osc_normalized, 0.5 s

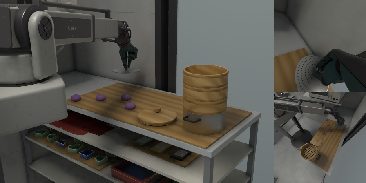R 715 470 149, 0 0 -100, 83 55 1, 7, tips 15 37 121, 24 62 123, 6 58 123, -8 28 65, -17 31 57. Base. Camera -195 -826 523, 57 76 -31, 79 -61 -2

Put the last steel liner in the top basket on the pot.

[-0.044, -0.702, 0.253, 0.003, 0.009, -0.059, 1.00, 0.000, 0.000, 0.000, 0.000, 0.000, 0.000, 0.000, 0.000, 0.000, 0.000, 0.000, 0.000, 0.000, 0.000, 0.000, 0.000, 0.000, 0.000]
